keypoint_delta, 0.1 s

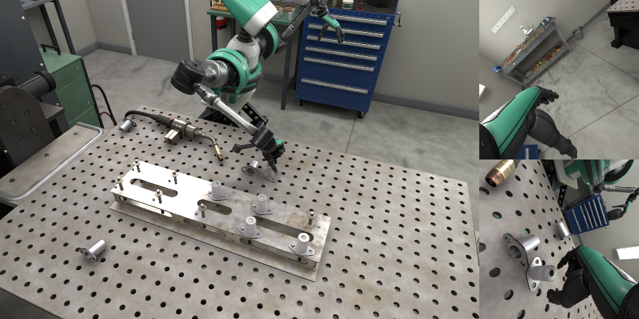R 138 853 987, 36 93 -7, 7 5 100, 32, tips 15 14 124, 15 79 126, 6 43 74, -10 40 66, -22 39 59. L 490 690 1826, 0 100 0, -92 0 39, 96, tips 15 12 123, 21 -106 124, 4 -106 125, -13 -107 122, -28 -104 102. Base. Camera 916, 0 64 77, 100 0 0

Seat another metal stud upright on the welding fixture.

R519492497461513505461511505t500499500i501500500m500500500r500500500l501499500 L500500500
